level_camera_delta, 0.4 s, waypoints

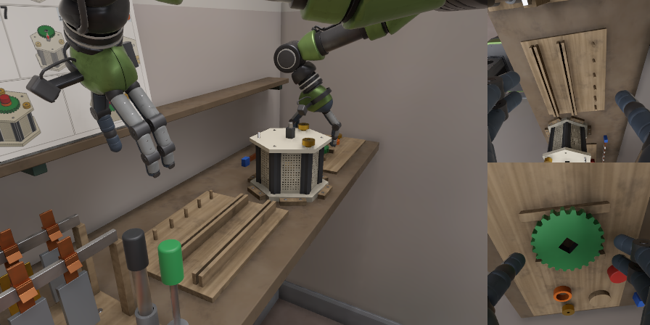R 193 293 925, 5 98 18, -85 -5 53, 92, tips 0 -55 145, 12 54 146, -12 54 147. L -150 148 431, 15 98 15, -72 0 69, 99, tips 0 59 146, 12 -58 147, -12 -57 147. Base. Camera 351, -1 36 93, 100 3 0

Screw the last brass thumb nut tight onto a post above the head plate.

R511487515499494501476t500513500i500487500m500488500 L500500500500500500501t500500500i500500500m500500500 B500500500
